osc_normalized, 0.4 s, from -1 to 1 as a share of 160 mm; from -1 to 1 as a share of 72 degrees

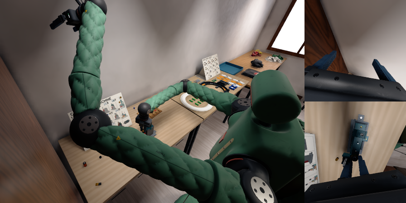R 650 -83 118, 1 0 -100, -100 -6 -1, 19. L 1008 76 788, 87 18 -47, 7 -97 -24, 110. Base. Camera 297 570 950, 33 -73 -60, -89 -46 6

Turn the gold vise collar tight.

[-0.026, -0.010, 0.005, -0.003, 0.004, 0.462, 0.86, 0.000, 0.000, 0.000, 0.000, 0.000, 0.000, -1.00, 0.000, 0.000, 0.000]
